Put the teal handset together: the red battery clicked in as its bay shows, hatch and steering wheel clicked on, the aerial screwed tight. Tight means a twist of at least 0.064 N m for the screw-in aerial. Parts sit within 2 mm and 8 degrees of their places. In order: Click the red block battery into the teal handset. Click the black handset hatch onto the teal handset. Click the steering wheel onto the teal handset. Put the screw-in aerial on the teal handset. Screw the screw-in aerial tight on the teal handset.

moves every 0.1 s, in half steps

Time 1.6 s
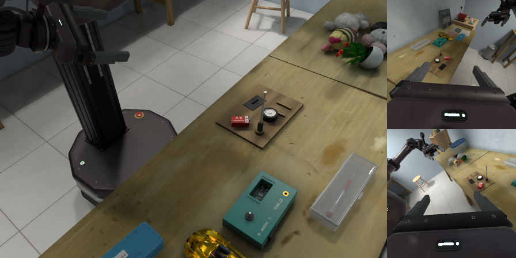C545 R455582401574539555544533417110e339587391 L541587474470539413405493529110e504566589

R497498500 L497498500
B503500500
R499500502 B509499500
L500500500 B518497500
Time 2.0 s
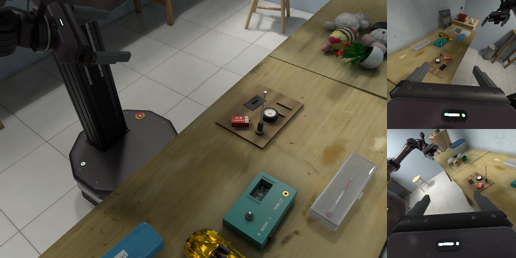C545 R457582400574539555544533417110e340587390 L543587472470539413405493529110e506567588

B528496500
B536495500
B543494500
B548494500
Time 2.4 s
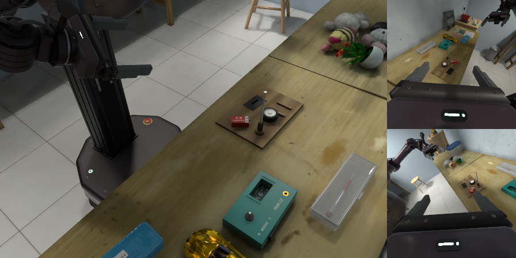C545 R469582388574539555544533417110e351586379 L556587460470539413405493529110e517567577

B551493500
B553493500
R496498502 B553493500
B552493500
